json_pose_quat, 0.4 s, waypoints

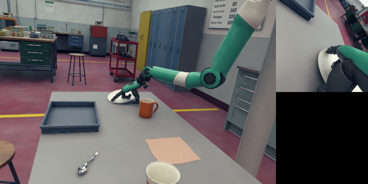R 436 -492 5, -13 -22 -97, 88 -47 -2, 66, tips 24 24 133, 36 166 132, 8 55 93. Camera 811 687 457, -33 -90 -29, -94 31 10
{"arm": {"position": [0.436, -0.492, 0.005], "rotation": [0.060, 0.850, 0.510, -0.115], "gripper": 0.066, "thumb": [0.024, 0.024, 0.133], "index": [0.036, 0.166, 0.132], "middle": [0.008, 0.055, 0.093]}}

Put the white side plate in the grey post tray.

{"arm": {"position": [0.430, -0.504, 0.001], "rotation": [0.056, 0.817, 0.562, -0.116], "gripper": 0.064, "index": [0.035, 0.163, 0.134]}}
